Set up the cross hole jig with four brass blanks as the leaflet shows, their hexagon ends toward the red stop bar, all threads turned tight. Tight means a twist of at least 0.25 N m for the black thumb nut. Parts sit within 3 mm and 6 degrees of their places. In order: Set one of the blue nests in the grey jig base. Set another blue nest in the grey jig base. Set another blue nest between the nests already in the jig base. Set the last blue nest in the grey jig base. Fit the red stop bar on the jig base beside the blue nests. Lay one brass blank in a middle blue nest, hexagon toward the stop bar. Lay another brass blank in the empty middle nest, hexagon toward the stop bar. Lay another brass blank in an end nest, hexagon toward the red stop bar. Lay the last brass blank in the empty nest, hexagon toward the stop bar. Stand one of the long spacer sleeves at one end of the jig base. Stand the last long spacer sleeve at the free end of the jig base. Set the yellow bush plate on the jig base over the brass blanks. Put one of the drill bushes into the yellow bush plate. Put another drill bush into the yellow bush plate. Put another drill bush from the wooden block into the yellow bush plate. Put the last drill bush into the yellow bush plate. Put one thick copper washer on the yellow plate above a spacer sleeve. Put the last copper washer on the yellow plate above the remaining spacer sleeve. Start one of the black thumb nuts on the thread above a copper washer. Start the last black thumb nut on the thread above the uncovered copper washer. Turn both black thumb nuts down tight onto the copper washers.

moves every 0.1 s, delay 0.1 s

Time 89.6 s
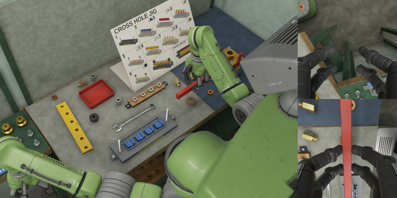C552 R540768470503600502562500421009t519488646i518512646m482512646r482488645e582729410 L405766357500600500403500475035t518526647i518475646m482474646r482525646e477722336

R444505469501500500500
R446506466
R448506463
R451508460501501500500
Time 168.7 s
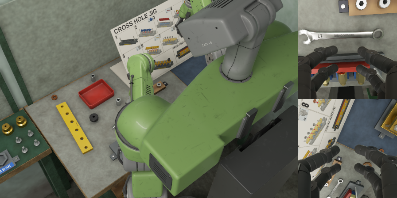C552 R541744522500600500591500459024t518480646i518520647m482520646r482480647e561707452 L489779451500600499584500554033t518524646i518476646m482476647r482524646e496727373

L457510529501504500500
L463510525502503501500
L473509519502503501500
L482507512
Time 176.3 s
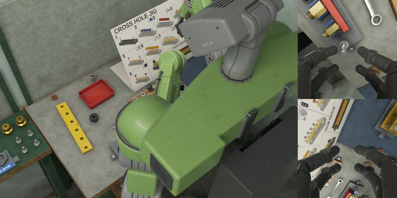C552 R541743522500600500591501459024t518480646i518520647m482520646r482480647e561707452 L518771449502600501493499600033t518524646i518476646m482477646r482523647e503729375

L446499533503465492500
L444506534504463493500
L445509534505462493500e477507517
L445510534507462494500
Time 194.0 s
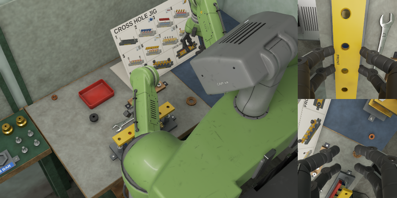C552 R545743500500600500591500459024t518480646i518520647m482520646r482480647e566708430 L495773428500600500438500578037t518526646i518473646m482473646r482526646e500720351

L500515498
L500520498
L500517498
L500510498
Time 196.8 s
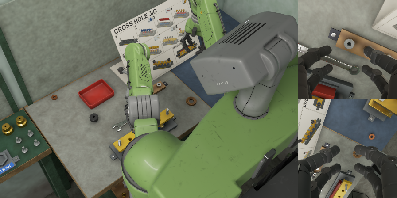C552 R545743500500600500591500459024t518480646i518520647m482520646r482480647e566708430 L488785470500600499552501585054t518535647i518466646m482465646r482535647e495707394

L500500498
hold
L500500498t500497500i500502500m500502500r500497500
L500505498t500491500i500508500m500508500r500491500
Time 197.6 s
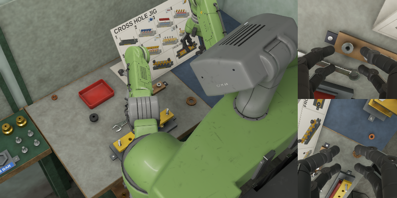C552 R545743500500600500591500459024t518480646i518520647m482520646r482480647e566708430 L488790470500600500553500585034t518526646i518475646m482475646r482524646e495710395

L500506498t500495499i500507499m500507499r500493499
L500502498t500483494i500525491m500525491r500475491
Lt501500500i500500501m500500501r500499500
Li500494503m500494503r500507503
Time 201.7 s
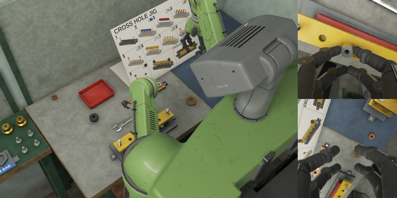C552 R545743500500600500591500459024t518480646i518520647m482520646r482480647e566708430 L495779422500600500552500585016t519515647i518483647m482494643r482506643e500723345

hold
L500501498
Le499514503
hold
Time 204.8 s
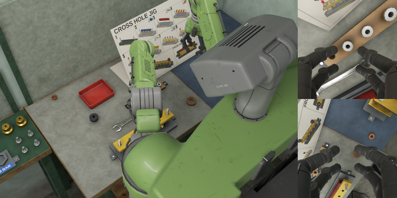C552 R545743500500600500591500459024t518480646i518520647m482520646r482480647e566708430 L493788475500600499600500497033t519524647i518476647m482477646r482523646e497705400

L500511497501500500500
L500508498
L500506497
hold
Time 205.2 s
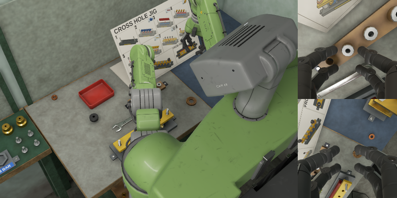C552 R545743500500600500591500459024t518480646i518520647m482520646r482480647e566708430 L493792475500600500600500497033t519524647i518476647m482477646r482523646e497707400

Le501515495
Le501515495
Li500501500
hold
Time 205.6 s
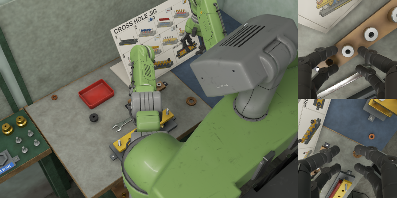C552 R545743500500600500591500459024t518480646i518520647m482520646r482480647e566708430 L493792475500600500600500497032t519524647i518476647m482477646r482523646e497710399

L500499497500500500500t500496500i500503500m500502500r500498500
Lt500491500i500508500m500508500r500492500
Lt500496500i500503500m500503500r500497500
Lt500494498i500509498m500508498r500492498
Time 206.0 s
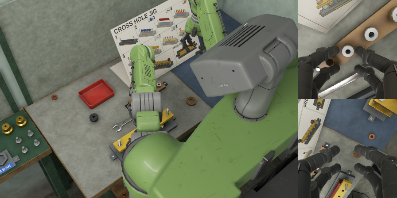C552 R545743500500600500591500459024t518480646i518520647m482520646r482480647e566708430 L493792475500600500600500497023t519519647i518480647m482481646r482519647e497710399

Lt500490496i500515495m500514495r500486495
L500499497t500488496i500518494m500517494r500483494
Lt500489496i500516494
L500494498t500488496m500506498
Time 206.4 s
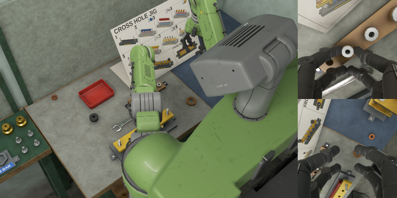C552 R545743500500600500591500459024t518480646i518520647m482520646r482480647e566708430 L493792475500600500600500497017t519516646i518484646m482494642r482506642e497710399

L500489498
L500484498i500516494
L500482495500498500500e500504494
L498483483500492500500e500523481
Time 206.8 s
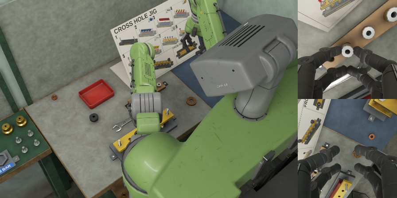C552 R545743500500600500591500459024t518480646i518520647m482520646r482480647e566708430 L493788475500600500600500497016t519516646i518484646m482494642r482506642e497710398

L496487467500485500500
L494487453500479500500
L493485445499474500500
L493483441499472500500
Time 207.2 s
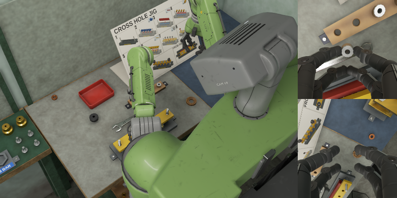C552 R545743500500600500591500459024t518480646i518520647m482520646r482480647e566708430 L491782460500600501598500521016t519516646i518483646m482494642r482506642e497723385

L493483440499471500500
L493484439498470500500
L493486440498470500500
L493492444498472500500
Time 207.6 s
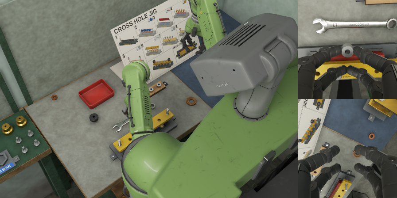C552 R545743500500600500591500459024t518480646i518520647m482520646r482480647e566708430 L487774432500600502576499565016t519516646i518483646m482494642r482506642e497733357

L493500449498475500500
L495505461498481500500
L496507473498487500500
L498505485498493500500
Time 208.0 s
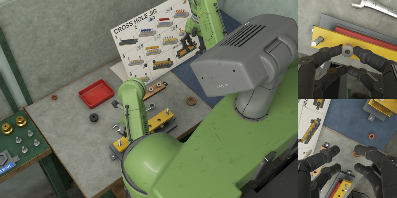C552 R545743500500600500591500459024t518480646i518520647m482520646r482480647e566708430 L485774415500600501555499584016t519516646i518483646m482494642r482506642e498736342

hold
L500501499499499500500
L500500499
hold
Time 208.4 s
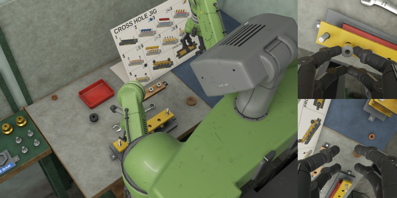C552 R545743500500600500591500459024t518480646i518520647m482520646r482480647e566708430 L485775414500600499552501585016t519516646i518483646m482494642r482506642e498736342

L500500499
L500501500
L500503500
L500506499
L501507499
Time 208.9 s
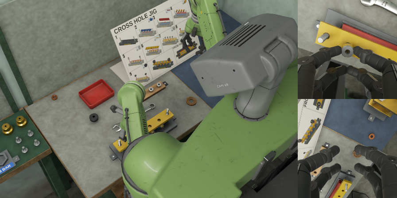C552 R545743500500600500591500459024t518480646i518520647m482520646r482480647e566708430 L485776414500600499552501585016t519516646i518483646m482494642r482506642e498737342

L501507499
L500507498501500500500
L500506498
L500504498
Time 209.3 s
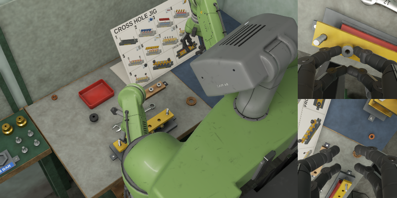C552 R545743500500600500591500459024t518480646i518520647m482520646r482480647e566708430 L485780414500600500552500585016t519516646i518483646m482494642r482506642e498739341

hold
hold
Lt500493498i500510497m500503499r500497499
L500499499t500499500i500502500m500501500r500499500
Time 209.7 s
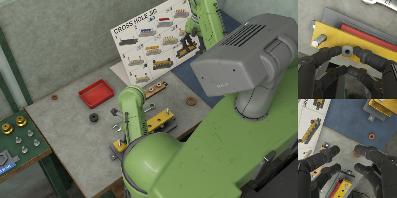C552 R545743500500600500591500459024t518480646i518520647m482520646r482480647e566708430 L485780414500600500552500585017t519516646i518483646m482494642r482506642e498740341

Lt500501500i500499500m500499500r500501500
Lt500501500i500499500m500498500r500501500
Lt500502500i500498500m500498500r500502500
L500498498t500502500i500498500m500497500r500503500
L500489498t500506499i500494499m500491501r500509501
L498480501500502500500t500504500i500496500m500489503r500511503
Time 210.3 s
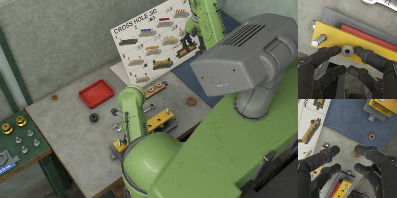C552 R545743500500600500591500459024t518480646i518520647m482520646r482480647e566708430 L485780414500600500552500585022t519519647i518481647m482491643r482509643e498739341

L491482514500509500500i500498500m500490503r500510503
L481490528500517500500m500493502r500507502
L472496542500524500500m500496501r500504501
L467500550500529500500r500503501
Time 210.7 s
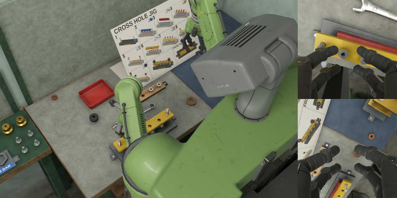C552 R546743500500600500591501459024t518480646i518520647m482520646r482480647e566708430 L481774420500600500563500578030t519523647i518477647m482480646r482520646e496734348

L465501553501531500500
L466501552501531500500
Re500501501 L469500548502528500500e480470545
L472499542502525500500m500499500
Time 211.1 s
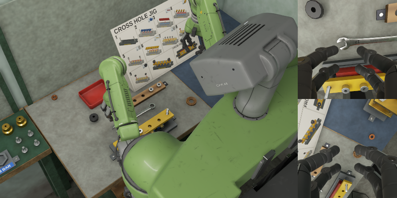C552 R545744500500600500591500459024t518480646i518520647m482520646r482480647e566708430 L467775443500600498590501543030t519523647i518477646m482478646r482522647e488725370

L479499531502519500500
L486500520502513500500
L493500509502507501500
hold
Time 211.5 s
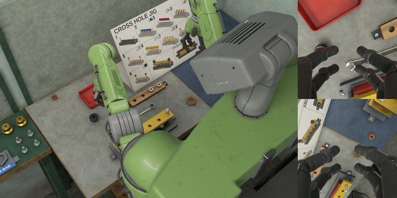C552 R545744500500600500591500459024t518480646i518520647m482520646r482480647e566708430 L458775457501600498599500516030t519523647i518477646m482477646r482523647e481714384

hold
hold
hold
B498494500
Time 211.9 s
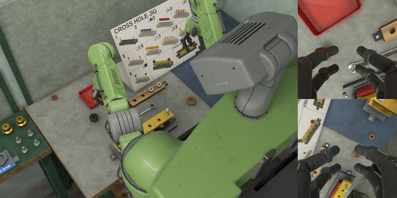C552 R545743500500600500591500459024t518480646i518520647m482520646r482480647e566708430 L457775458500600499599500514030t519523647i518477646m482477646r482523647e482714385

B496484500
B494472500
L505498501 B492462500
B491453500
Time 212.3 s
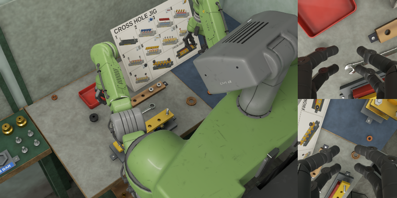C552 R549743502500600501591500459024t518480646i518520647m482520646r482480647e572708433 L462775460500600500599500514030t519523647i518477646m482477646r482523647e487714387

B490448500
B489447500
B489448501
B490452501
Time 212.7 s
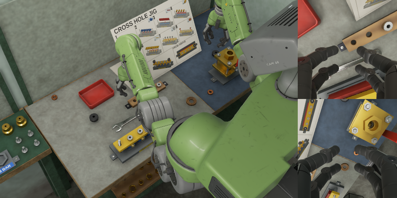C552 R574744514499600500591501459024t518480646i518520647m482520646r482480647e596708445 L486775472499600499599501514030t519523647i518477646m482477646r482523647e512714400

B491458500
B493466500
B495476500
B497488500
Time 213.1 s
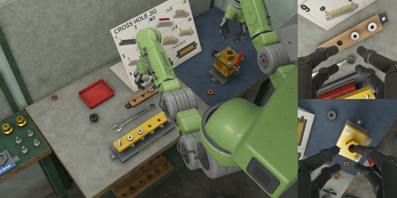C552 R588743521499600500591501460024t518480646i518520647m482520646r482480647e608708451 L500775479499600499599501514030t519523647i518477646m482477646r482523647e524714405

hold
hold
hold
hold
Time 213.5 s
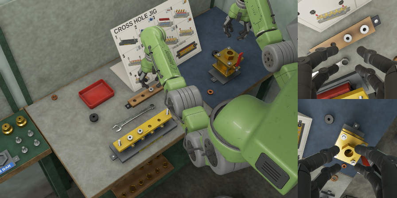C552 R590743522500600500591500460024t518480646i518520647m482520646r482480647e611708452 L502775480500600500599500514030t519523647i518477646m482477646r482523647e526714407

hold
hold
hold
hold
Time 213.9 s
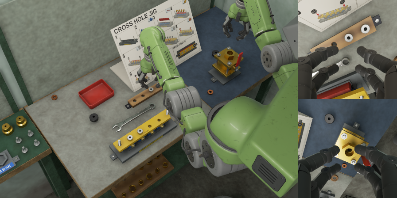C552 R590743522500600500591500459024t518480646i518520647m482520646r482480647e611708452 L502775480500600499599500514030t519523647i518477646m482477646r482523647e527714407

hold
L499501498
R500499498 L500511499
L501520500
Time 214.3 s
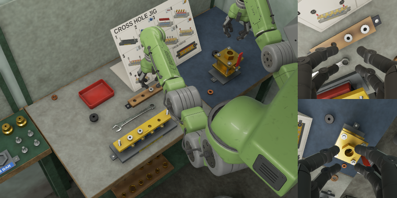C552 R590743522500600500591500459024t518480646i518520647m482520646r482480647e611708452 L502775480500600500599500514030t519523647i518477646m482477646r482523647e527714407

L500524500
L500521500501500500500
L499512499
hold
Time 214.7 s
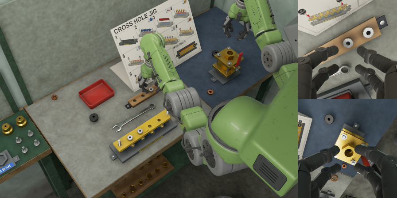C552 R590744522500600500591500460024t518480646i518520647m482520646r482480647e611708452 L502784481500600499599500514030t519523647i518477646m482477646r482523647e526718408

hold
hold
hold
hold
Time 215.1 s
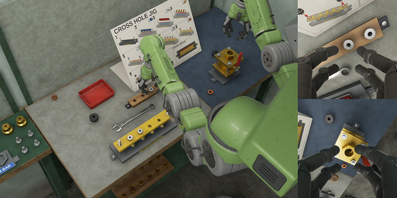C552 R590743522500600500591500460024t518480646i518520647m482520646r482480647e611708452 L502785481500600500599500514030t519523647i518477646m482477646r482523647e526718407

L500499499
L500499500
hold
hold
hold
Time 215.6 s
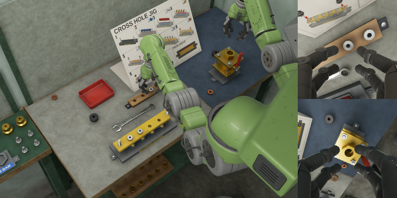C552 R590743522500600500591500460024t518480646i518520647m482520646r482480647e611708452 L502785482500600500599500514030t519523647i518477646m482477646r482523647e526718408

L500504498
L500509498
L500512498
L500512498
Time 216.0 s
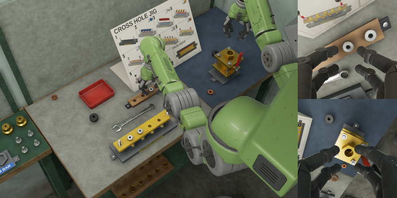C552 R590743522500600500591500460024t518480646i518520647m482520646r482480647e611708452 L502788481500600500599500514030t519523647i518477646m482477646r482523647e526718408

L500509498
L501506498
L501502498
hold
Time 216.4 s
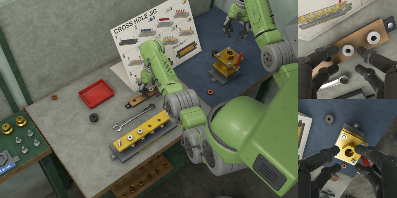C552 R590743522500600500591500460024t518480646i518520647m482520646r482480647e611708452 L502792481500600500599500514030t519523647i518477646m482477646r482523647e526720408

hold
Lt500496500i500503500m500502500r500497500
Lt500494500i500508500m500508500r500491500
Lt500494500i500510500m500510500r500495500
Lt500494500i500505500m500504500r500495500
